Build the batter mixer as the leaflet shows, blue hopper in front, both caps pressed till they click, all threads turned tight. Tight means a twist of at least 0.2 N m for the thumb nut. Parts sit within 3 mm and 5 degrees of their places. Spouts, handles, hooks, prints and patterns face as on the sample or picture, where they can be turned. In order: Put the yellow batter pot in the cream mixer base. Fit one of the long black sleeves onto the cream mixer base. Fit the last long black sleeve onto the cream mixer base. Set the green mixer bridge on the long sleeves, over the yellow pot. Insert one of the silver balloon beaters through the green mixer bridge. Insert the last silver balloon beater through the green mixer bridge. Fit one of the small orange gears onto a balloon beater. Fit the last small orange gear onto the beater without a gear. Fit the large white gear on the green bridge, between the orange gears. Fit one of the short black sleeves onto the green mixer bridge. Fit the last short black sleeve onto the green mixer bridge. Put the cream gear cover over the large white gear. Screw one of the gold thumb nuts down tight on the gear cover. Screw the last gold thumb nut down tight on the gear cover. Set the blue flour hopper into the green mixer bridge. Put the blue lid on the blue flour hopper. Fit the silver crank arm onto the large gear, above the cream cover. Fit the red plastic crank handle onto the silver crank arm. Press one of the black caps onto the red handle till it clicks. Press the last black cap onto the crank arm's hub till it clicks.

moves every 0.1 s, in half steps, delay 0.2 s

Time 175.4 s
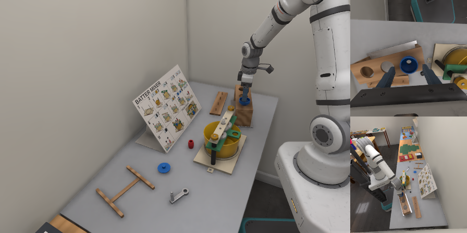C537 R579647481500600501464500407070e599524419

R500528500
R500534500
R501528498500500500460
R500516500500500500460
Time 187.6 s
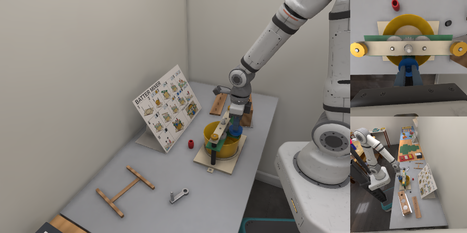C537 R555648425501600500540499592026e596514389

hold
hold
R499472497500498500500
R495448489500492500500
R481440457500482500500
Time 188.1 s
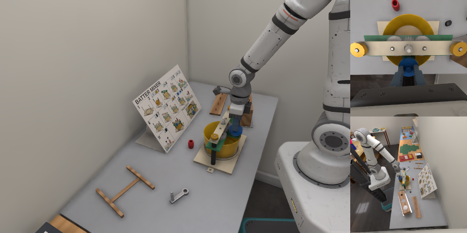C537 R555644425501600500539499592026e597514387

R465452424500474500500
R448478406500468500500
R440506400497462501505
R431526403497458501500
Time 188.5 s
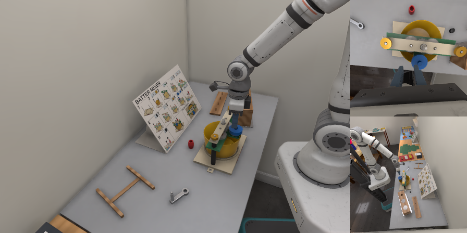C537 R549636411501600501523499597026e605512378

R422538409497458501500
R417546416499456502500
R414552424499456502500
R410556433499456502500
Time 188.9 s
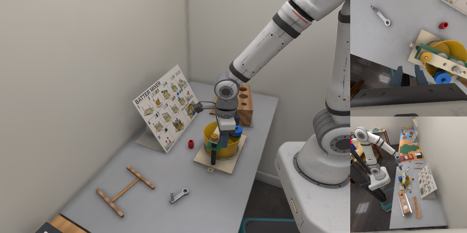C537 R530645390500600501488499599031e591514378

R408560439497456501500
R407566448497458501500
R407570455499460502500
R409576463499464502500
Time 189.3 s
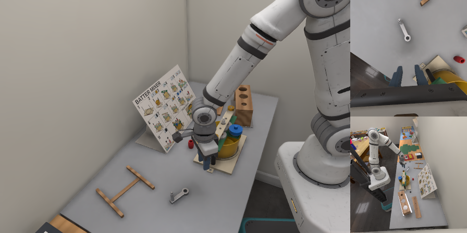C537 R511657378501600500458500591031e568522375

R420580471499468502500
R444574483499476502500
R470560491499486502500
R490534498499494502500
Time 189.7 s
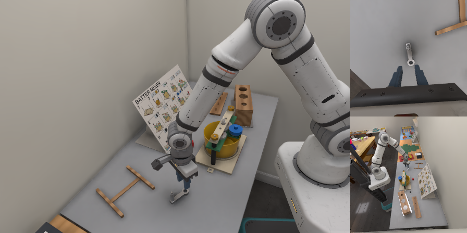C537 R497671373500600500442500581031e549535373

R497514501
hold
hold
R500518500
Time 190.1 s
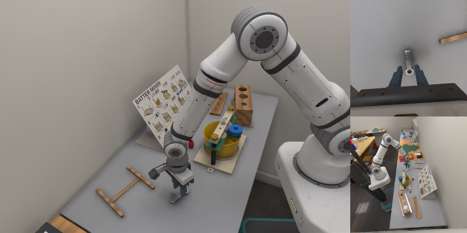C537 R496676373500600500439500580031e545539373

R500536500
R500540500
R500532500500500500469
R502520501
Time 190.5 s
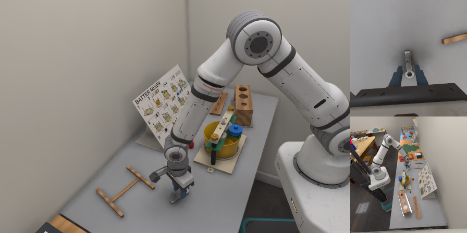C537 R496682373500600500439500580031e542542373

hold
R500502500
hold
hold
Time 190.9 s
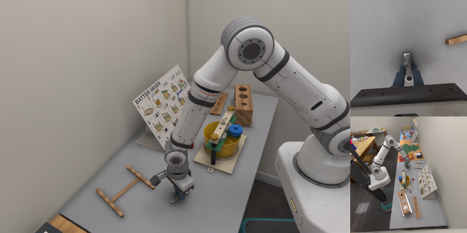C537 R496684373500600500439500580015e540544373

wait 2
R502470504500510500500
R504438512500524500500
R509410536500548500500
R516402557500570500500
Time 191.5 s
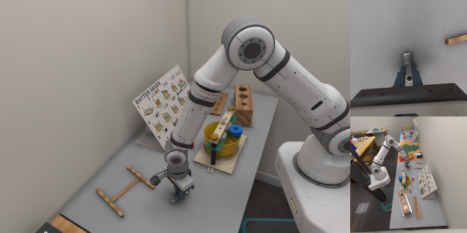C537 R496678374500600500446500584015e544540373

R522408574500582500500
R529418578500586500500
R530430579498588499500
R534438577499588497500
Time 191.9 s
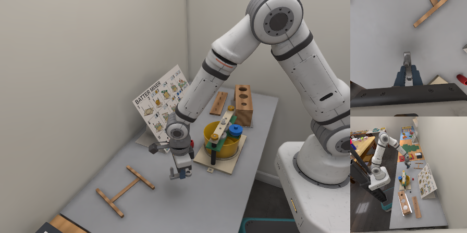C537 R500661386499600500492500600015e559528380

R538444575501586498500
R544446574501586498500
R549450573500586500500
R552454572500586500500
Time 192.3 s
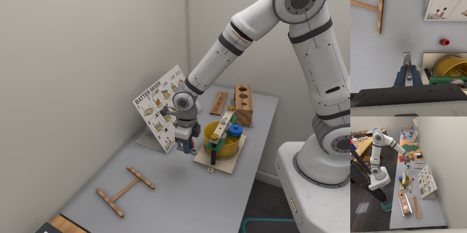C537 R508648402499600499554501584015e571522386

R557456569501586498500
R563458568501588498500
R573462567501588498500
R581466569501586498500
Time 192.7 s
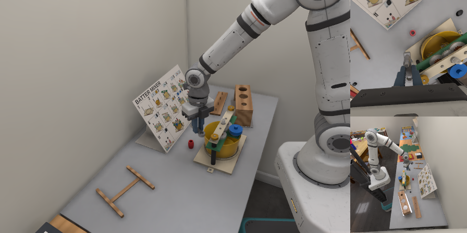C537 R519638417499600499594501535015e584517388

R593474567501584498500
R598486563500578500500
R577508546500560500500
R548528529501540498500
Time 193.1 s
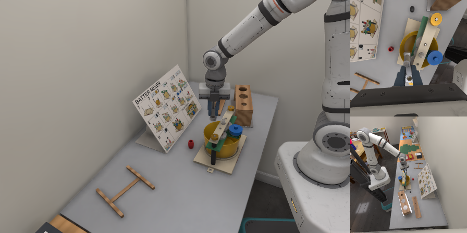C537 R540631433499600499594501467015e596514388

R521532512501520498500
R507522505
R503510499
hold
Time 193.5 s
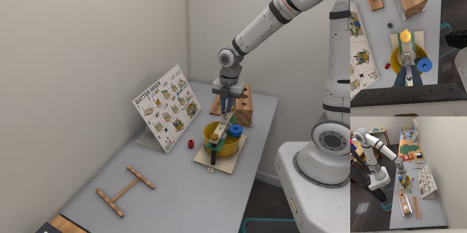C537 R547636437499600500586501449015e596515390

hold
hold
R500502500
R498504499
R498508499
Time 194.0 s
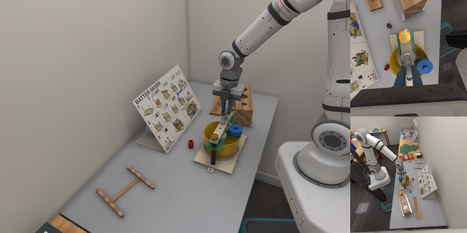C537 R547638437499600500586501450015e596515391

R500510500
R500510500
R500510500
R500512500
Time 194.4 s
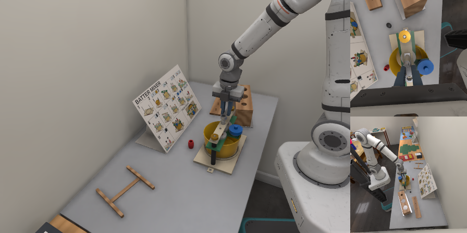C537 R547639437499600500586501450015e594515392

R500512500
R500510500
R500510500501498498500
R500510500501494498500
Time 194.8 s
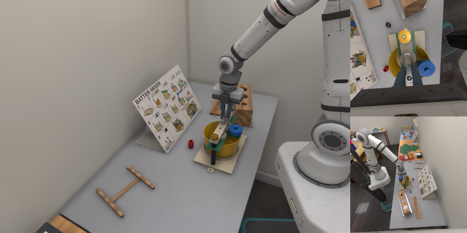C537 R547642437499600500586501450015e593516393

R499508502500494500500
R500504500499498502512
R500502500
R500498500
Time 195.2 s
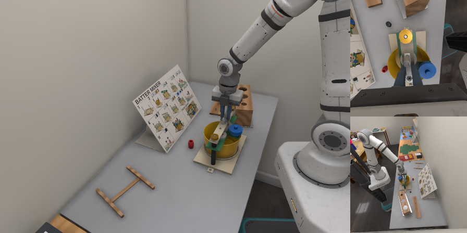C537 R547644437499600500588501452015e592516394

hold
hold
hold
hold
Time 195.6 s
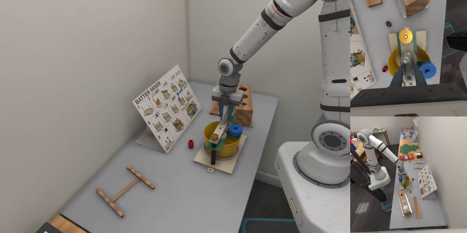C537 R546644437499600500588501452027e592516394

R499474502
R492452509500506500500
R461470531500520500500
R426508554500534500500
R403546549500546500500
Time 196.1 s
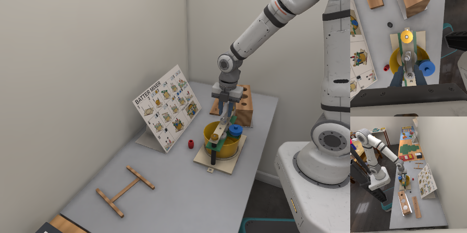C537 R545637438499600500586501449027e593516393

R400564525500552500514
R407574494500554500500
R412580473500554500500
R420584457500550500500
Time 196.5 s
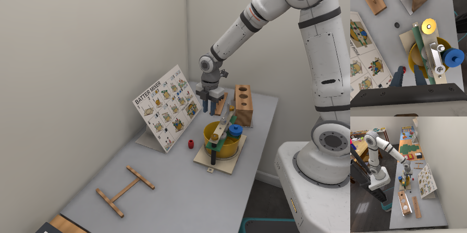C537 R525647446499600500564500423027e574525405

R436584451502542501500
R463578465502526501500
R486564485499512502500
R499536497
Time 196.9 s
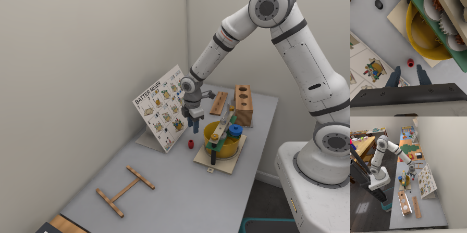C537 R510665438500600500535500406041e558535407

hold
R501500498
hold
R500504500
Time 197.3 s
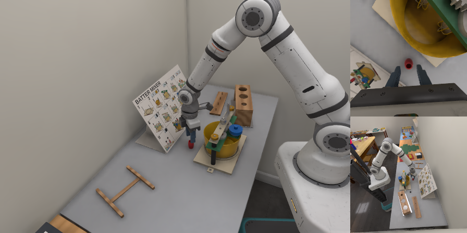C537 R509671437499600500533500405041e556538409

R500520500
R500540500
R500546500
R500540500500500500460
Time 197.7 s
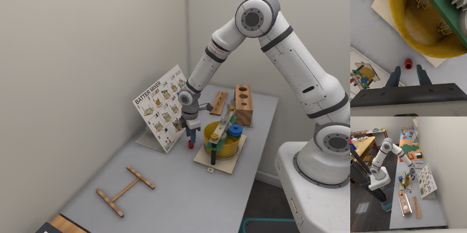C537 R509674437499600500533500406041e554541410

R500524500
hold
hold
hold
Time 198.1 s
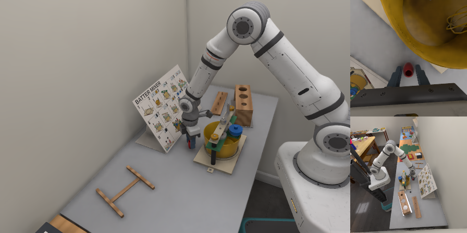C537 R509681437499600500533500406026e551544412

hold
hold
R502472501500496500500
R504440501500490500500
R513408502499480502500
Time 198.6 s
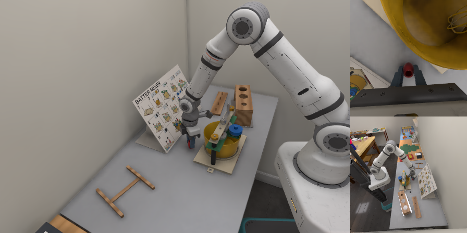C537 R509681437500600500533500406025e552543411

R524390504498468503500
R538382509496462502500
R549384510494458501500
R561392513494454501500
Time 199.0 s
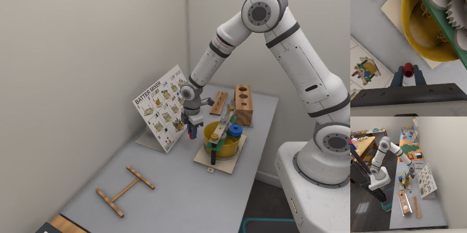C537 R514658438498600498553500415025e566530405

R569396516494452501500
R578402517494454501500
R586410520494456501500
R592420522496458499500
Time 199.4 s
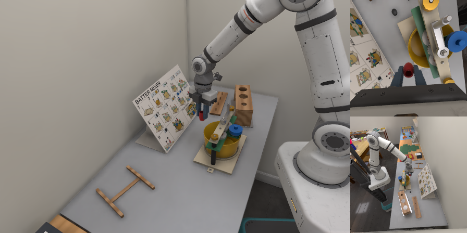C537 R526638441497600494576498435025e585519398

R593434520496462499500
R576468516497472498500
R554502513498484499500
R526518508498492499500
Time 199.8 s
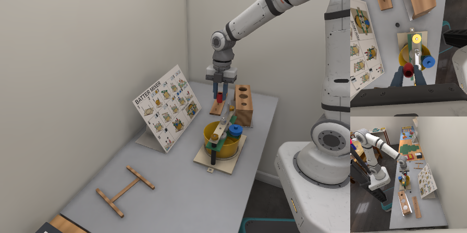C537 R546622445498600491591498459025e598514391

R508518503
R500510500501500498500
hold
R500500500
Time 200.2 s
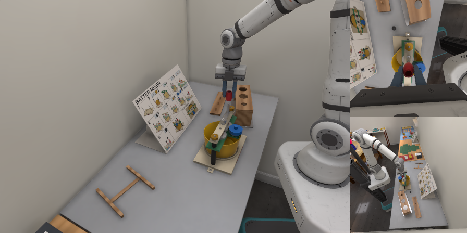C537 R551625446500599490593496464025e598515392

hold
hold
R500504500
R500508500
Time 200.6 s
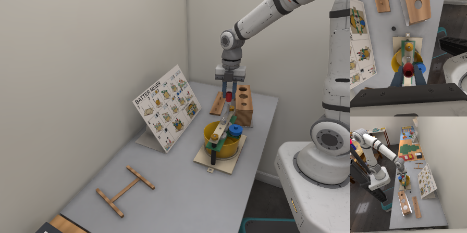C537 R551625446500600490593496464025e598515392

R500510500
R500510500
R499510497
R499512497
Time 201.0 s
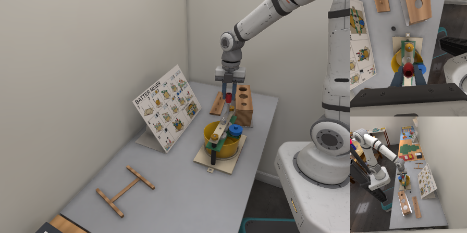C537 R551627446500600490593496464025e598515393

R501512498
R501512498
R500510500
R500510500
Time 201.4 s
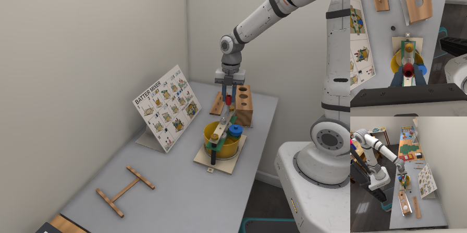C537 R551630446500600490593496464025e597515394

R500510500
R501512498
R499512497
R498512499
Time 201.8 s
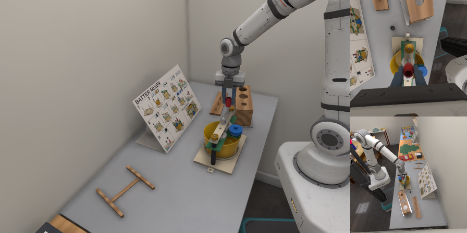C537 R551632446500600490593496464025e596516395

R500510500
R501510498
R501510498
R501512498
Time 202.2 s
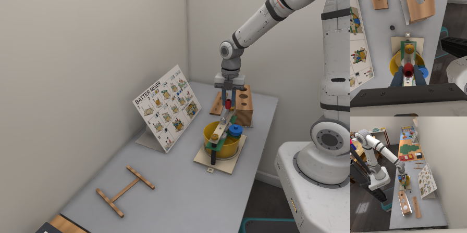C537 R551634445500600490593496464025e595516396

R500512500
R500510500
R499510497
R499512497
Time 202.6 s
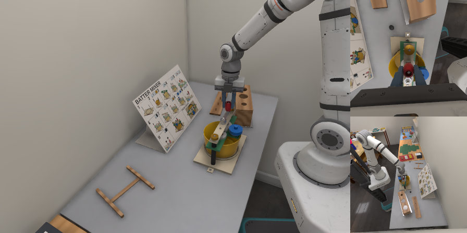C537 R551637445500600490593496464025e594517398

R500512500
R500508500
R500504500501500498512
R500500500
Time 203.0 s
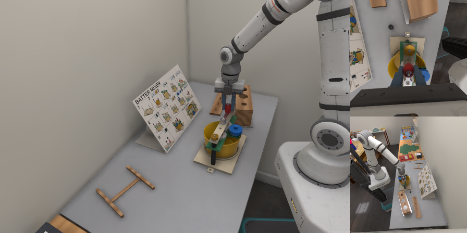C537 R551639445500600490593496464025e593517399

R500498500
hold
R500498500
hold
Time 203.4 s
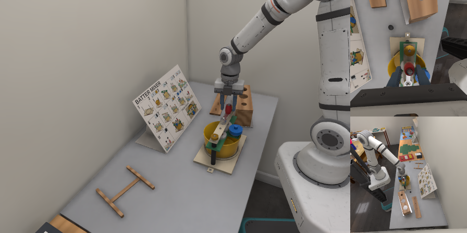C537 R551639445501600491593496464037e593517399

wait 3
R500474500
R500448507
R495444538502500501500
R489462575503502499500
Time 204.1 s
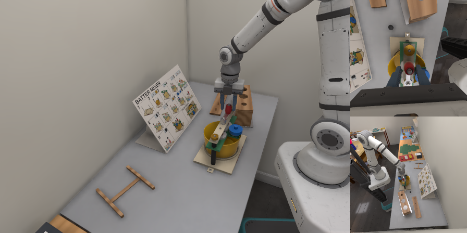C537 R550636445501600491593496464037e595516396

R485504599504504501500
R485544602507504500500
R488578587507504500500
R491600569507502500500
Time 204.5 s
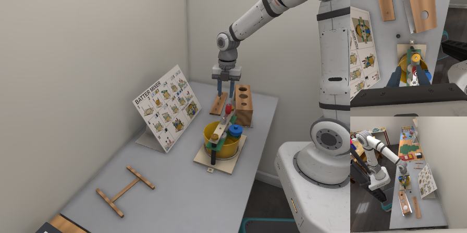C537 R548633464500600494592497462037e591520406

R493612549507502500500
R496618531506504502500
R497620518506504502500
R500616510
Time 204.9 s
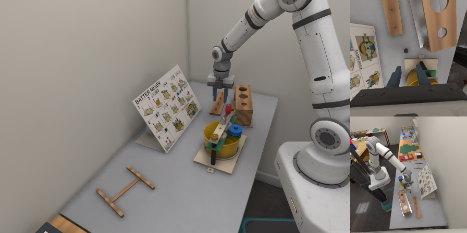C537 R546652475500600497592499460037e581531422

R501594503
R500566500
R501534498
hold
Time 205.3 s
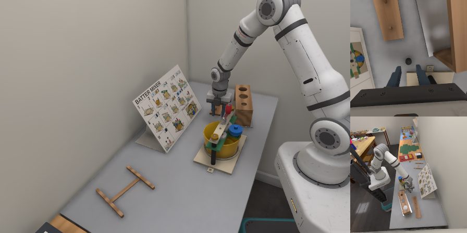C537 R546675477500600499591500459037e575541433

hold
R500500500
R500502500
R500514500
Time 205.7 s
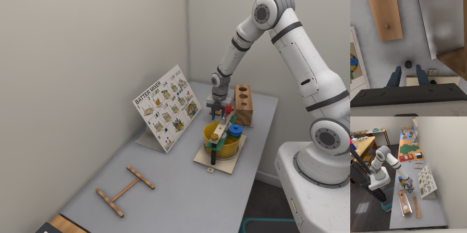C537 R546677477500600500591500459037e574542433

R500526500
R500530500
R500526500502500501463
R500516500
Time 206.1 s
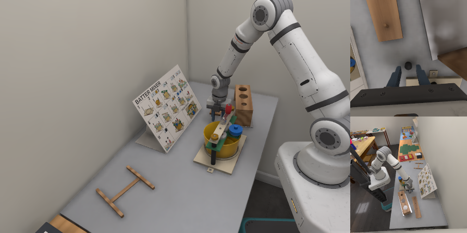C537 R546682477500600500591500459037e573545436

hold
hold
R500500500
hold
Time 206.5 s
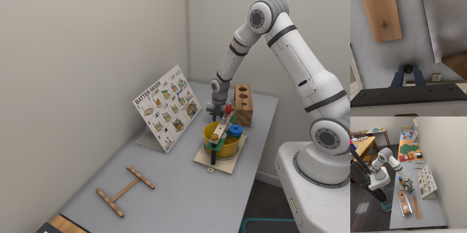C537 R546684477499600500591501459019e572546436

hold
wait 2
R500474500
R501444498499498502500
R502412494498498503500
